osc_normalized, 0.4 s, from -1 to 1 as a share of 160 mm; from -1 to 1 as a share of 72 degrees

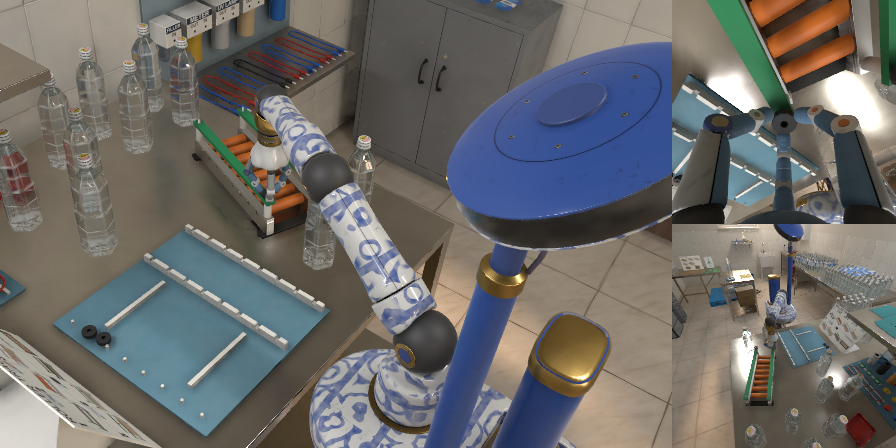R 622 -256 138, 1 0 -100, -97 -26 -1, 28, tips 0 -22 145, 18 11 146, -20 11 146. Base. Camera -194 777 1200, 39 -65 -66, -81 -58 9

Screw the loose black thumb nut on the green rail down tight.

[-0.001, -0.003, -0.003, -0.008, 0.004, 0.655, 0.54, 0.000, -0.006, 0.000, 0.017, 0.011, 0.000, -0.021, 0.016, -0.005, 0.000, 0.000, 0.000]
